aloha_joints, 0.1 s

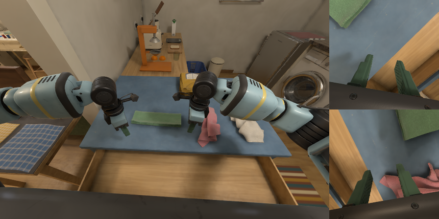R joints 98 29 -77 102 82 -96 -11, 472 -96 911, -6 6 -100, 99 -13 -7, 44. L joints 110 47 -94 115 88 -82 8, 442 190 904, -3 -7 -100, -86 -50 6, 40. Torso joints 426. Base. Head 3 48. Camera 182 4 1333, 67 3 -74, 5 -100 0
[1.928, 0.825, -1.636, 2.000, 1.536, -1.433, 0.133, 0.37, 1.718, 0.500, -1.335, 1.774, 1.424, -1.674, -0.200, 0.40, 0.426, 0.000, 0.000, 0.000, 0.052, 0.838]

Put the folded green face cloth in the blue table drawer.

[1.917, 0.812, -1.631, 1.942, 1.542, -1.421, 0.184, 0.37, 1.719, 0.487, -1.342, 1.730, 1.424, -1.649, -0.076, 0.40, 0.427, 0.000, 0.000, 0.000, 0.052, 0.838]
